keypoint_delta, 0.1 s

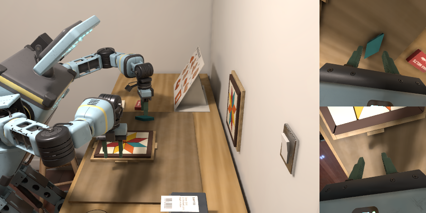R -182 699 1196, 1 100 1, 100 -1 -2, 46. L -82 720 1659, -1 100 0, -26 0 97, 52. Base. Camera 1600, 0 39 92, 100 1 0

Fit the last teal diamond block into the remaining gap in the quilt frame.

R498500448499500498499500498 L500500500 B500500500
